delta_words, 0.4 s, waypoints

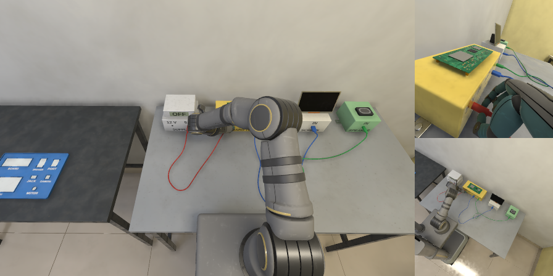R 73 675 533, 1 87 49, 100 0 -2, 4, tips 12 27 90, 15 50 91, 5 38 52. Base. Head 0 54. Camera 707, 0 81 59, 100 0 0

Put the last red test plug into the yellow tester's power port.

R right 0 open 25t500482503i497520502m500499506 B500500500
